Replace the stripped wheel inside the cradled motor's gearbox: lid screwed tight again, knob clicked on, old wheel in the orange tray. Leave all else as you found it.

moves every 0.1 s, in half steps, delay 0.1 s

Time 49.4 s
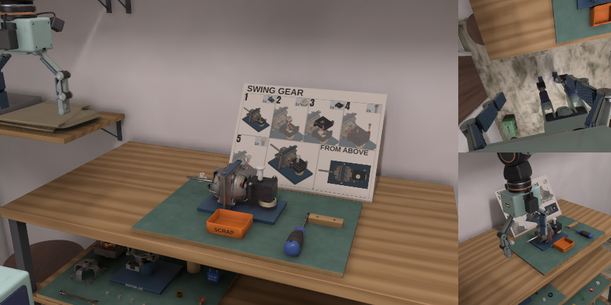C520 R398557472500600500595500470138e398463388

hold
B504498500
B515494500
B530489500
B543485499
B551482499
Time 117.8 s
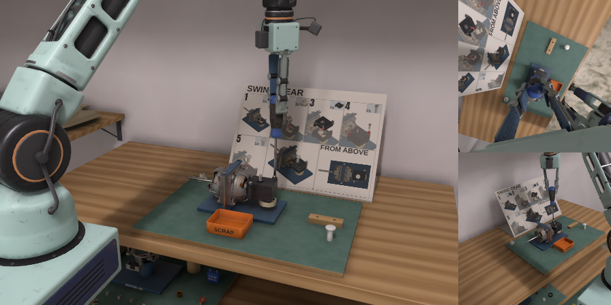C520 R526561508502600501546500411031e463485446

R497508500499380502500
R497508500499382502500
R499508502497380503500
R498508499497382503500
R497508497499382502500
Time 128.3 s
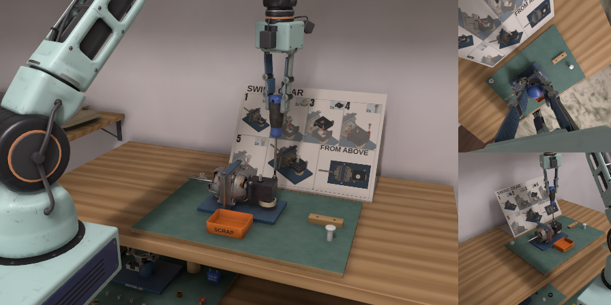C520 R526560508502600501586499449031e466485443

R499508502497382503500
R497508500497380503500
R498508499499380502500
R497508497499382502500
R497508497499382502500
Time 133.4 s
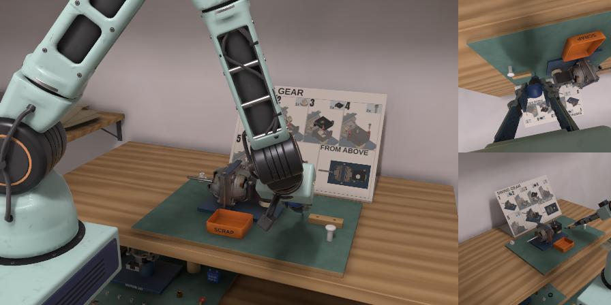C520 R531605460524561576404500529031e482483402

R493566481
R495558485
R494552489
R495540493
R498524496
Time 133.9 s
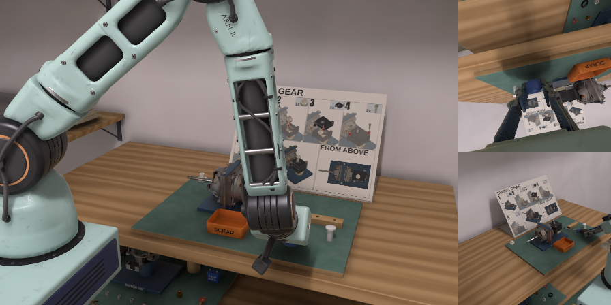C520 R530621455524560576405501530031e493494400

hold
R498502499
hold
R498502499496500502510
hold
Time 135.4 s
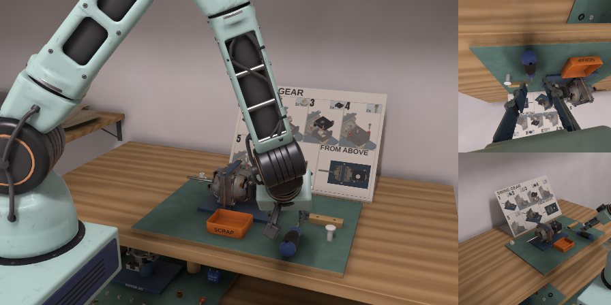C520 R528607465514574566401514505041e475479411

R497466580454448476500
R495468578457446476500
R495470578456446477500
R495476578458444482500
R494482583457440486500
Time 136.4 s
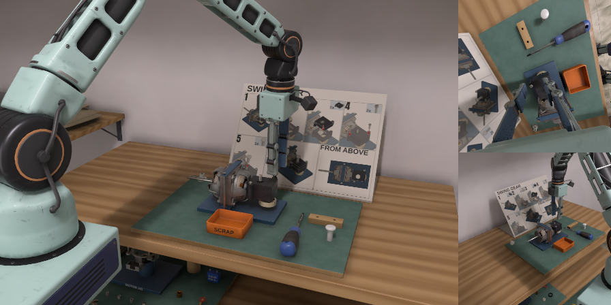C520 R526597505500600502458502409041e464492454

R499500507497494500500
hold
hold
R502514501501500498473
R504528501
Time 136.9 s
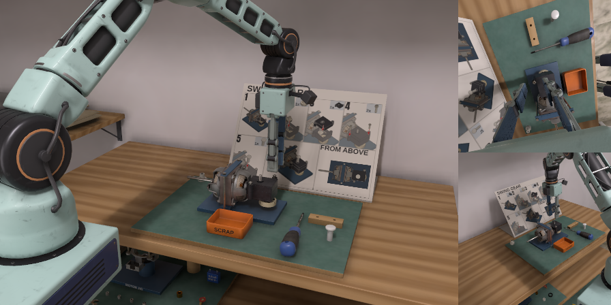C520 R526597507500600499463499407041e464494455

R503532500
R501528498
R500516500
hold
R500500500
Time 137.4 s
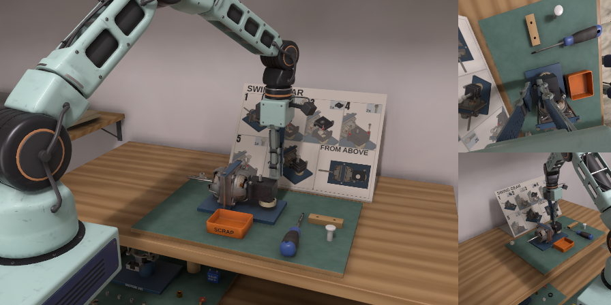C520 R527603507501600499463499407014e466496457

hold
R500500500500500500486
hold
hold
hold
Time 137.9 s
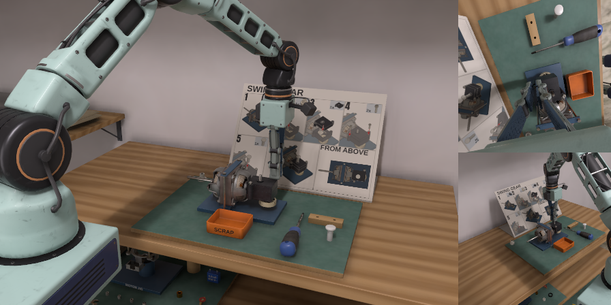C520 R527603507501600499463500407008e466496457

hold
hold
hold
R500496500
R500494500
hold
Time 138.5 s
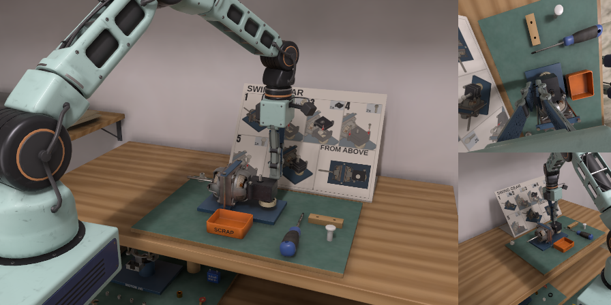C520 R527603507501600499463500407008e465495457

R500498500
hold
hold
R500476500
R505456497
R528466480
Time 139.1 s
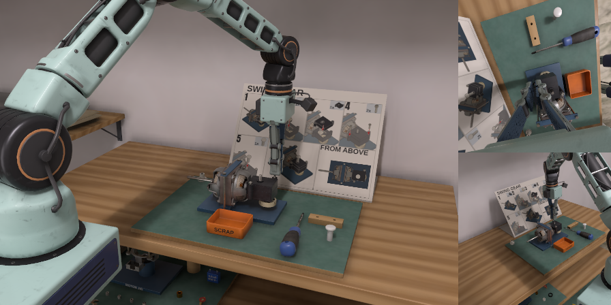C520 R527598507501600499463500407008e465494455

R556494464
R573520453
R576534450
R576540450
R577542448
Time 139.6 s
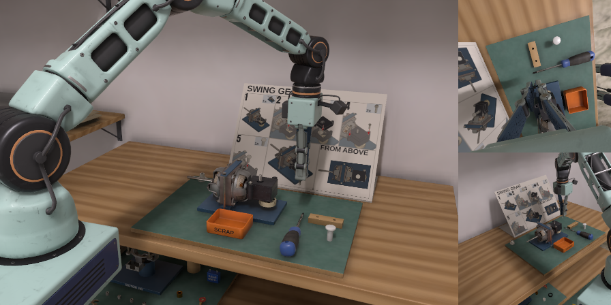C520 R545602495500600499463499407008e476500452

R575542451
R568540456
R546542469
R522542484
R505524497
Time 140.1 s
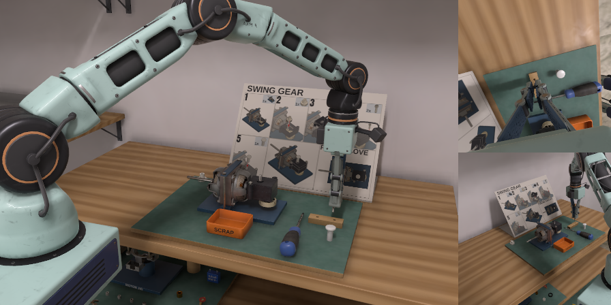C520 R560614485500600499463500407008e487511449

R502508501
hold
hold
hold
R498502499500500497500
R498506499501500496500
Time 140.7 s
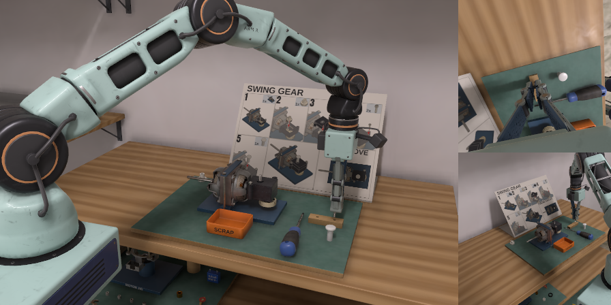C520 R560615485501600499463500407008e487511449

R500508500501500496500
R500510500
R500510500
R500510500
R500510500
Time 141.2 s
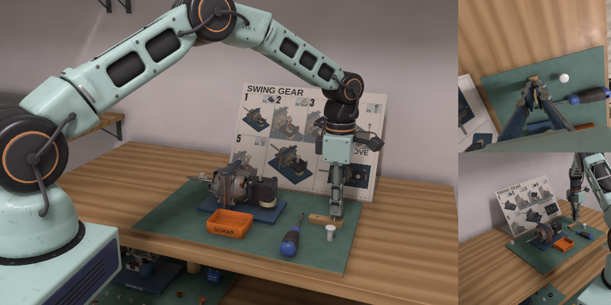C520 R560618485503600500463501407008e486511450

R500510500
R500510500
R500510500
R500510500
R500510500
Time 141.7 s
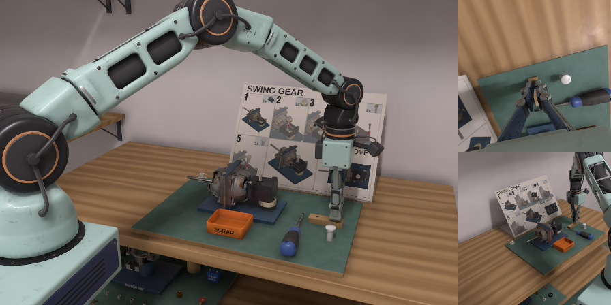C520 R560620485503600500463501407008e487512450

hold
hold
R500502500
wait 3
R500502500500500500510
R500502500500500500506
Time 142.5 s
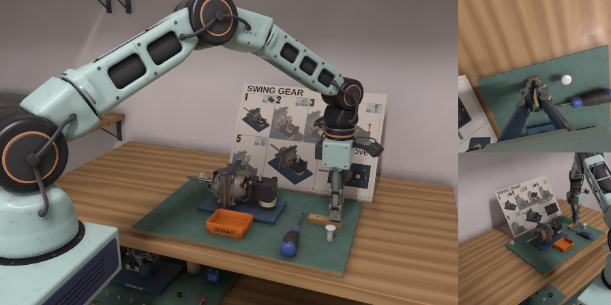C520 R560620485503600500463501407009e487512450

R502500501
hold
R497490500
R490466502
R473446506
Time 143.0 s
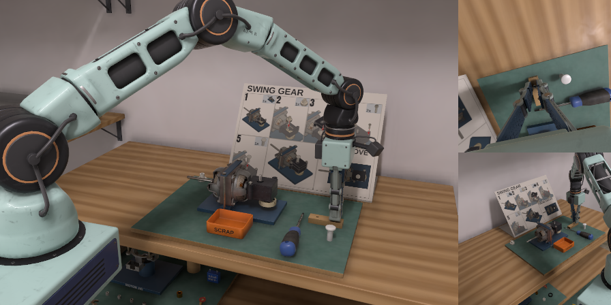C520 R559617485503600500463501407014e486510450

R441442512
R415448518500500503500
R404452522
R404456522
R402456523497500503500
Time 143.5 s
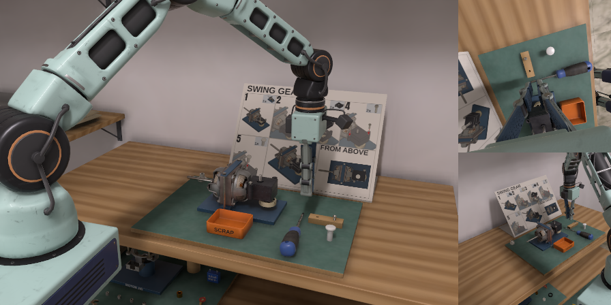C520 R538603490503600501463502407014e470492449

R402456523
R401460525499500504500
R409472522
R430496516
R458512508
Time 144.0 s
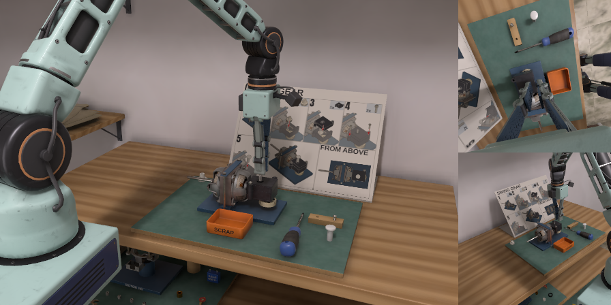C520 R513595496502600500463500407014e454481447

R483512504
R496504502500500503500
R500500500
hold
R500506500
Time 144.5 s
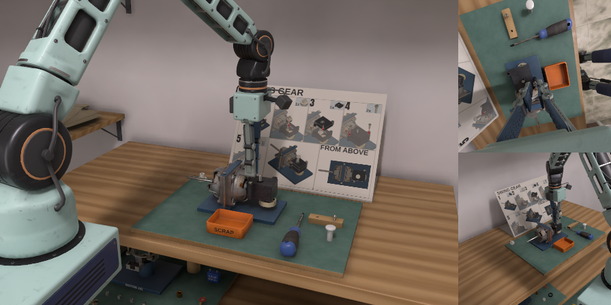C520 R511597496500600500463500407014e454481447

R499518502
R499528502
R500530503
R500524500
hold
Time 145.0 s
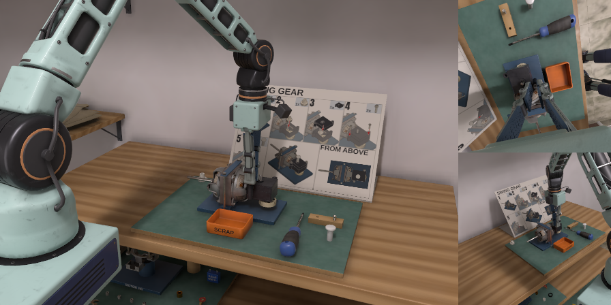C520 R511603497500600499463500407014e456484450

hold
R500500500
hold
hold
R500500500500500500486
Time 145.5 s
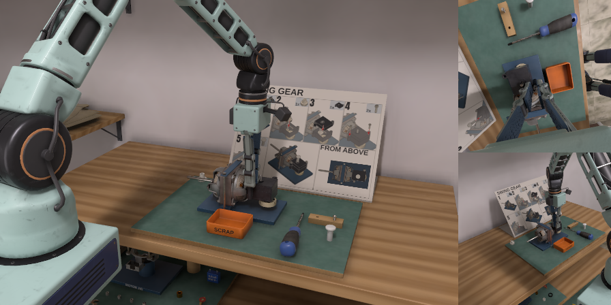C520 R511603497500600500463500407014e456484450

hold
hold
hold
hold
hold
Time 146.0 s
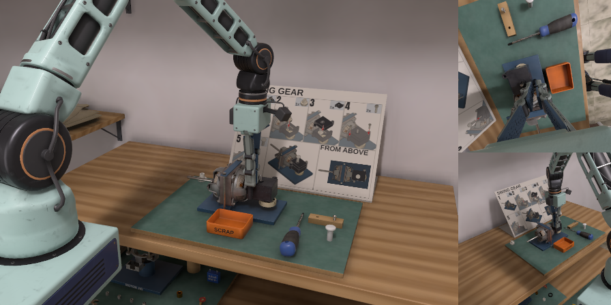C520 R511603497500600500463500407008e456484450

hold
R500496500
R500494500
R500494500
hold
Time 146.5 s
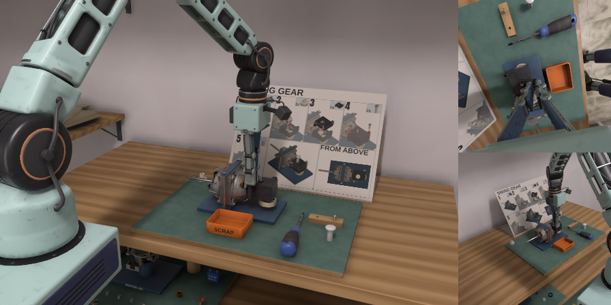C520 R511602497500600500463500407008e456484450

hold
R501474498
R510452498
R541460493
R576484486
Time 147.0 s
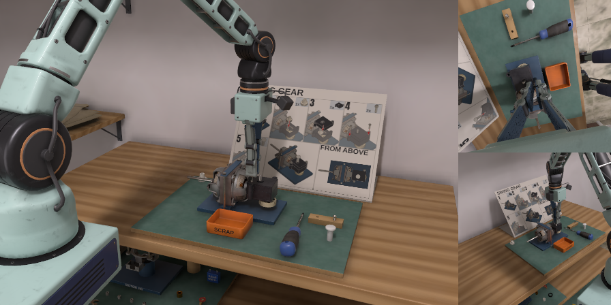C520 R514595496501600500463500407008e456482448

R592512483
R594528481
R588540481
R590548483
R584552483
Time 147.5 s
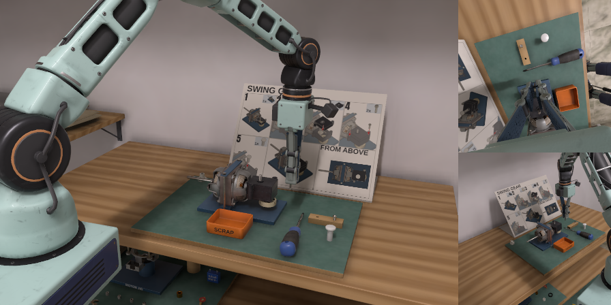C520 R539603491499600499463499407008e472495450

R577554485
R550550491
R522544496
R507526498
hold
